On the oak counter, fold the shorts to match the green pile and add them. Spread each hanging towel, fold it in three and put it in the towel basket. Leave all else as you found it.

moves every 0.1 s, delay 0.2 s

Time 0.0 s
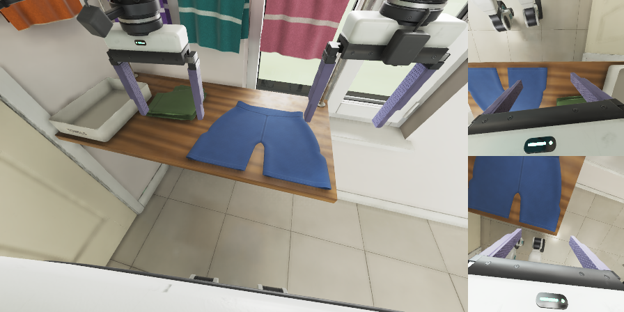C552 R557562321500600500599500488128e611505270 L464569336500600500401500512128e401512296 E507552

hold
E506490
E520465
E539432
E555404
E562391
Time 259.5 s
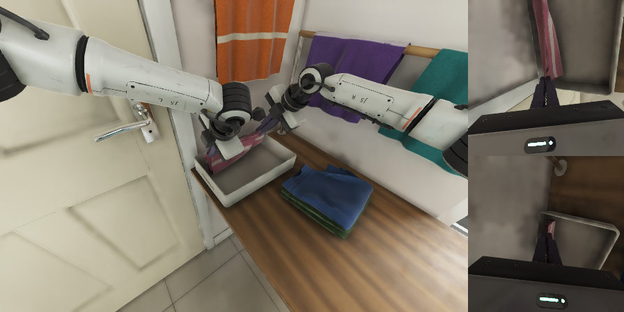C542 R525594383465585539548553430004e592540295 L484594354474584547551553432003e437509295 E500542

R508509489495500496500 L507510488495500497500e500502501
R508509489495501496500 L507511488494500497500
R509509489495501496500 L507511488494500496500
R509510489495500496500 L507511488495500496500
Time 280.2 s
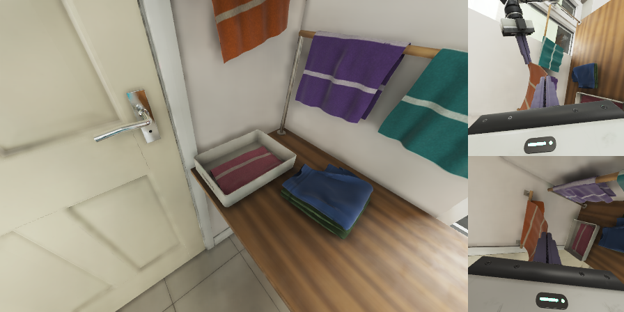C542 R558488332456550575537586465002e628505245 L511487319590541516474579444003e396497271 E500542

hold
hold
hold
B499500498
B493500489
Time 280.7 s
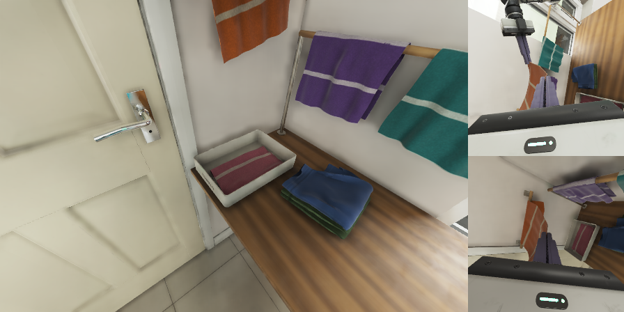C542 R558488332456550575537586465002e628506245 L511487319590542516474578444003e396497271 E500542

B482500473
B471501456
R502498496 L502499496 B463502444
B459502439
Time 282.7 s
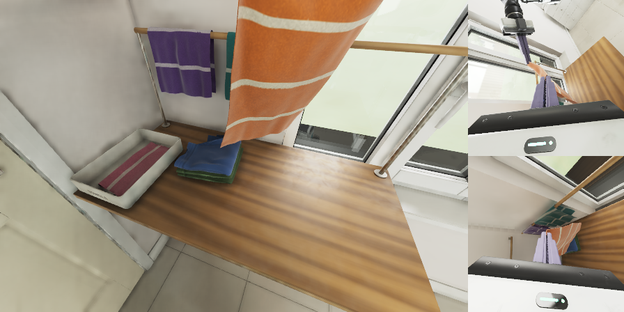C542 R558488332456550575537586465002e629506245 L511487319590542516474578444003e397497271 E500542

B510499427
L500500500 B510499430
B509500435
B508500443
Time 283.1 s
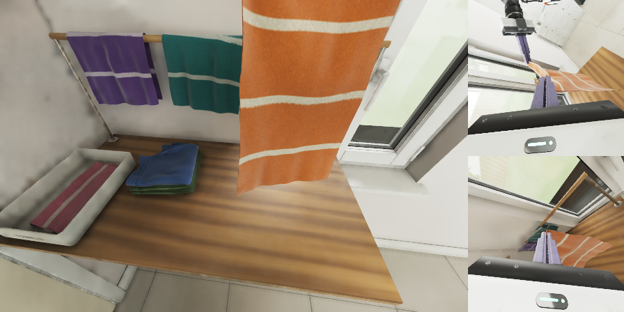C542 R558488332457549575537586465002e628506248 L511488319589542516474578443003e395497268 E500542

B507500451
R499500500 B506500460
L499500500 B504500471
R498500500 B503500482
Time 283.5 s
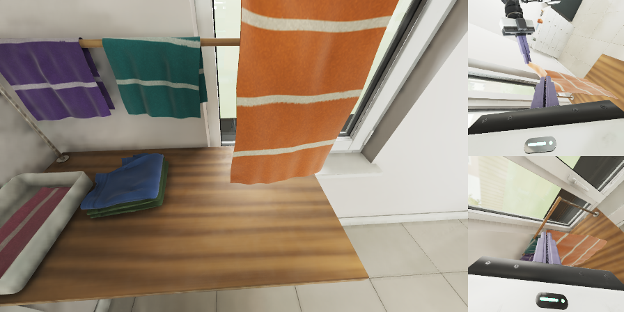C542 R558488332457549575537586465002e628506246 L511488319589542516474578443003e396497270 E500542

hold
L499500500
hold
hold
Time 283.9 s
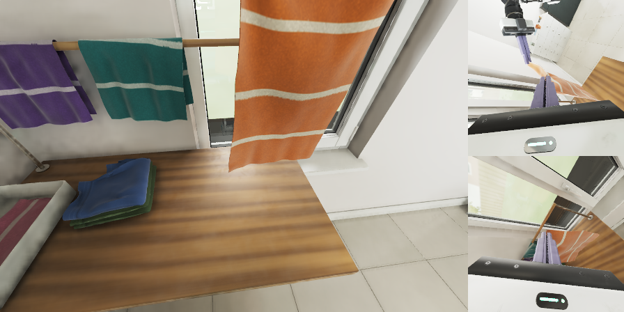C542 R558488332457550575537586465002e628506245 L511488319590542516474578443003e396497271 E500542

L500500500
hold
hold
hold
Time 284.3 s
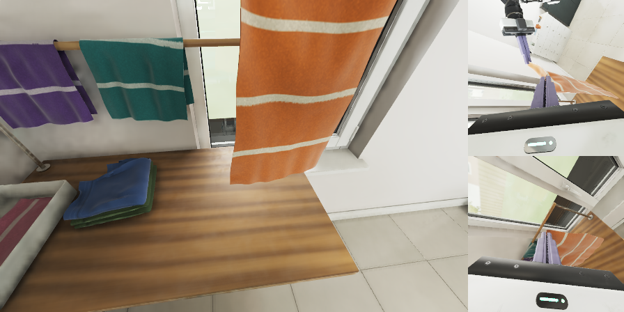C542 R558488332457550575537586465002e628506245 L511488319590542516474578444003e396497271 E500542

hold
hold
hold
hold
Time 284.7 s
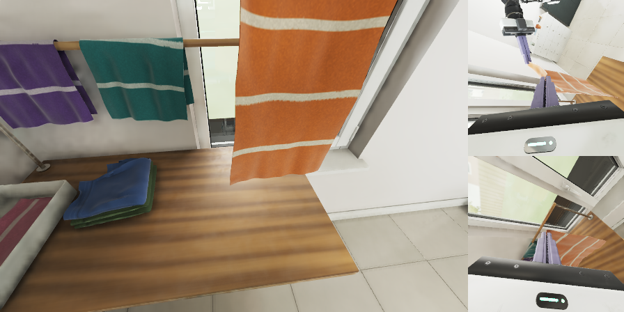C542 R558488332457550575537586465002e628506245 L511487319590542516474578444003e396497271 E500542

hold
hold
hold
hold
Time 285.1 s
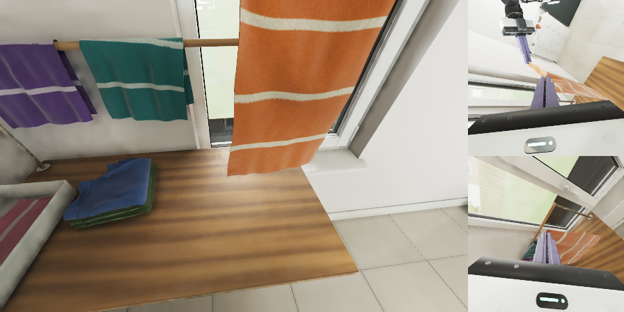C542 R558488332457550575537586465002e628506245 L511487319590542516474578444003e396497271 E500542

hold
hold
hold
hold
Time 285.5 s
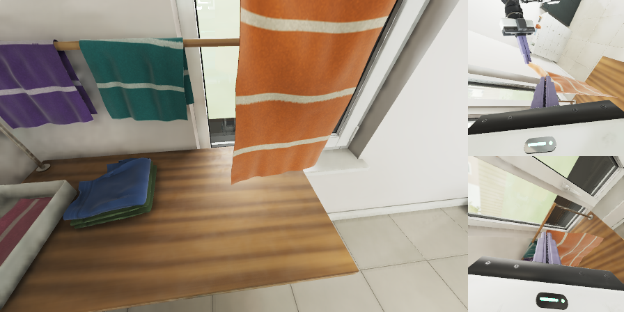C542 R558488332457550575537586465002e628506245 L511487319590542516474578444003e396497271 E500542

hold
hold
hold
hold
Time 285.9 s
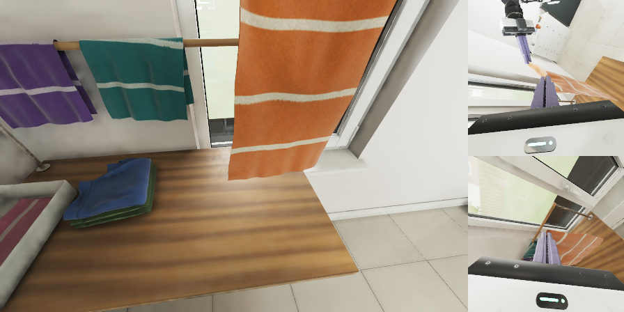C542 R558488332457550575537586465002e628506245 L511487319590542516474578444003e396497271 E500542

hold
hold
hold
hold
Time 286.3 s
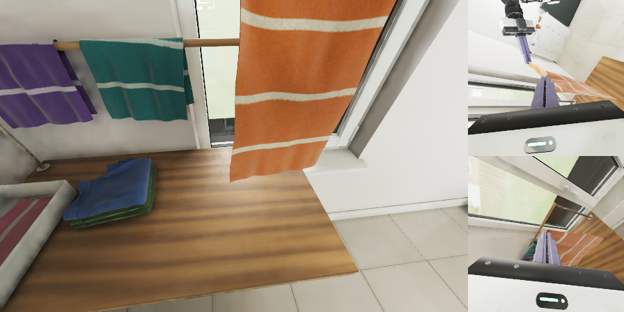C542 R558488332457550575537586465002e628506245 L511487319590542516474578444003e396497271 E500542

hold
hold
hold
hold
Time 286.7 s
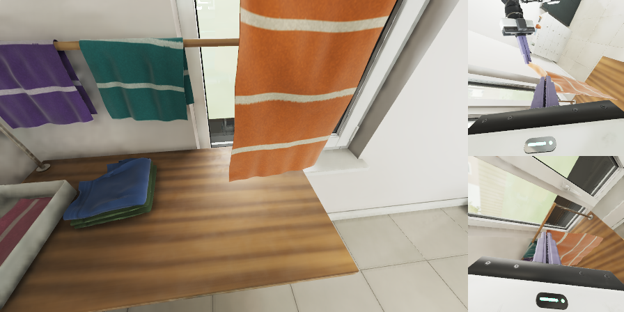C542 R558488332457550575537586465002e628506245 L511487319590542516474578444003e396497271 E500542

hold
R499501497499501501500 L499501498499500500500
R497502494497501502500 L497502495497500500500
R494503488495502503500 L493503491496499500500
R492504484492503504500 L491504487494499500500
